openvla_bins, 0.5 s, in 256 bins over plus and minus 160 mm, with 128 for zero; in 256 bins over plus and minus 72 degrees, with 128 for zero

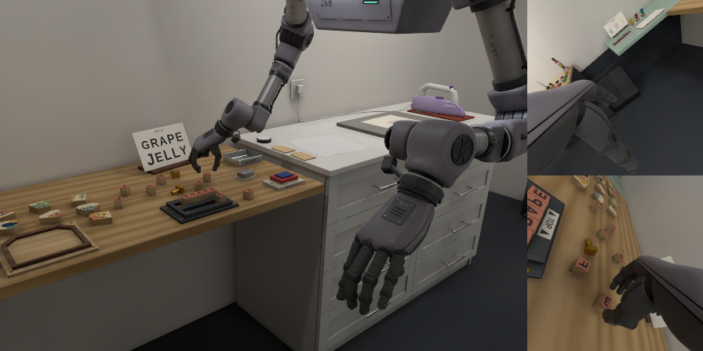R -189 -25 1486, -4 82 57, -99 3 -11, 36, tips 15 21 124, 23 72 125, 5 72 125, -11 40 66, -27 37 60. L 165 158 666, -1 94 35, 79 -20 58, 96, tips 15 12 123, 26 -105 124, 5 -106 125, -16 -106 122, -40 -102 103. Base. Camera 544, 1 -94 -35

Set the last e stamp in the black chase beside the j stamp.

128 136 132 128 128 128 82 128 132 128 128 125 128 128 125 128 128 128 128 128 128 128 128 128 128 128 128 128 255 128 128 128 128 128 128 128 128 128 128 128 128 128 128 128 128 128 128
